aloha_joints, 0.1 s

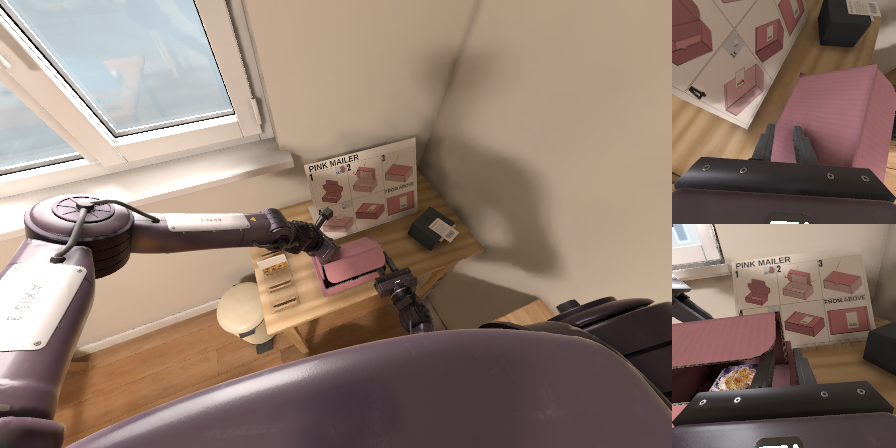R joints -6 42 -64 83 60 7 49, 435 -244 95, 99 10 -12, 10 -99 -3, 26. L joints 80 10 -124 81 -18 -9 94, 503 -105 123, 26 -51 -82, -89 -45 0, 26. Torso joints 852. Base. Head -14 55. Camera 126 -19 792, 56 -14 -82, -24 -97 0
[1.390, 0.178, -2.159, 1.410, -0.322, -0.158, 1.649, 0.24, -0.111, 0.740, -1.114, 1.452, 1.043, 0.120, 0.854, 0.24, 0.852, 0.000, 0.000, 0.000, -0.245, 0.957]

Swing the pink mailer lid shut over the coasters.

[1.390, 0.176, -2.160, 1.409, -0.322, -0.159, 1.649, 0.24, -0.177, 0.801, -1.163, 1.520, 1.133, 0.137, 0.850, 0.24, 0.852, 0.000, 0.000, 0.000, -0.245, 0.957]
